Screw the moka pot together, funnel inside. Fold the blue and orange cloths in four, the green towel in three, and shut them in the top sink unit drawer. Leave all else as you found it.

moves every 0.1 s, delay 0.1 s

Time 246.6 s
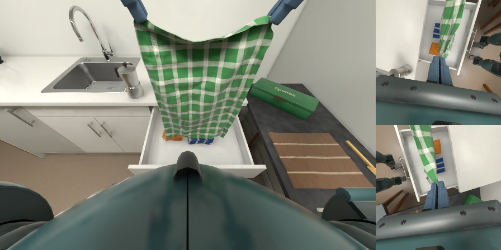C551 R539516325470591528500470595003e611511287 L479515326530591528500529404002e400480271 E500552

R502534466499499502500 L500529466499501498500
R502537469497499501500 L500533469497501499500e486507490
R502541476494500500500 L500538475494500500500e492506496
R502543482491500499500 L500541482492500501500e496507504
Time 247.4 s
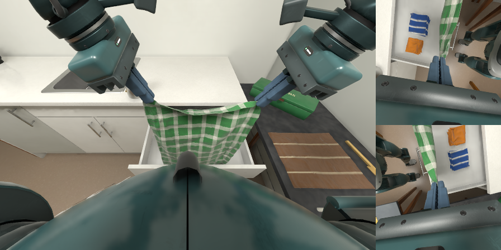C551 R540549306469594514499485599003e623526276 L479545307531594514500515401002e392487270 E500552

R501536519499500498500 L499536518499499502500e508506520
R501529532504500499500 L500528532504499501500e510505518
R500524539507501498500 L500523539507500501500e512504517
R500522542508501498500 L500522542507500502500
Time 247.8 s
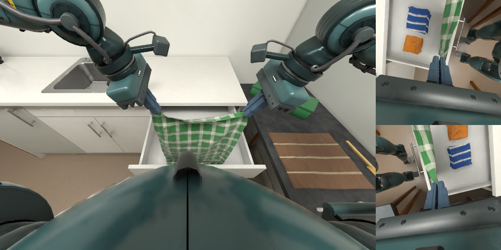C551 R541566315472595513500487599003e623532277 L479563315528595513500513401002e395490279 E500552

R500525540506500498500 L500526539506499502500
R501532536 L500532535
R501536530501500499500 L500536530501500501500
R501538526500501499500e492511510 L499537526499500501500e507527525
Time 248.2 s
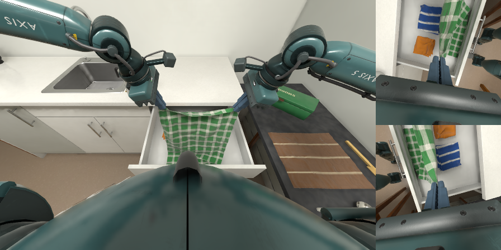C551 R541576329474595519500481598003e620537282 L479573330526595519500520402002e401493288 E500552

R500533521499501499500 L500532521
R500524516 L499524515499499500500
R500512507 L500512507
R501504502 L500504502
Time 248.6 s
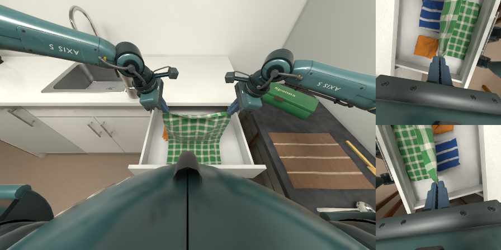C551 R541591338475595517500482598003e617542286 L478588339525595517500517402002e404503296 E500552

L500500500
hold
hold
hold
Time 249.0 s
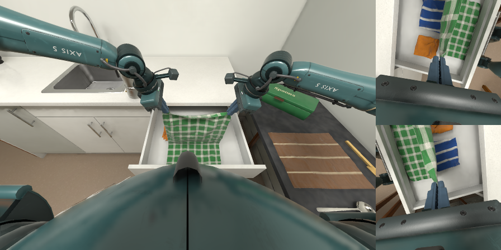C551 R541591339475595518500482598003e617542286 L478588339525595517500518402002e404503297 E500552

R500499500 L500499500
R500498500 L500499500
L500499500
hold
